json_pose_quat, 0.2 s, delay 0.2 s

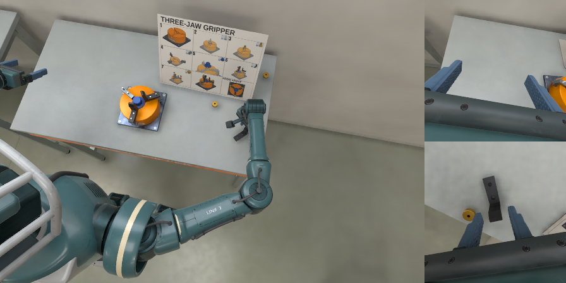R 503 -441 61, -1 0 -100, 67 74 -1, 44. L 488 384 239, 74 -6 -67, -8 -100 0, 110. Base. Camera 150 -385 1079, 25 7 -97, 23 -97 -1
{"right": {"position": [0.503, -0.441, 0.061], "rotation": [0.003, -0.361, -0.932, 0.002], "gripper": 0.044}, "left": {"position": [0.488, 0.384, 0.239], "rotation": [0.018, 0.913, -0.037, 0.406], "gripper": 0.110}, "base": [0.000, 0.000, 0.000]}

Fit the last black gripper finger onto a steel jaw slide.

{"right": {"position": [0.503, -0.442, 0.036]}}
